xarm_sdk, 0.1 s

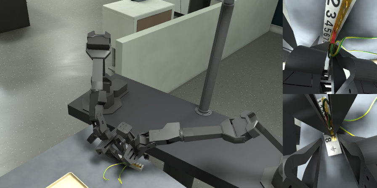R 337 -143 865, -5 60 -80, 100 5 -3, 32. L 345 -127 882, 2 -57 -82, 100 7 -2, 4. Camera 1026 316 1746, -72 -41 -56, -53 85 6
right.set_servo_cartesian([337.0, -143.3, 864.6, -178.1, -37.0, 91.8])
right.set_gripper_position(417)
left.set_servo_cartesian([344.9, -127.0, 882.5, -178.3, 34.7, 95.0])
left.set_gripper_position(51)

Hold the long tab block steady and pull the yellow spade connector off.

right.set_servo_cartesian([338.6, -144.4, 864.5, -178.3, -37.0, 91.7])
right.set_gripper_position(183)
left.set_servo_cartesian([343.4, -128.0, 882.6, -178.2, 34.8, 94.8])
left.set_gripper_position(0)
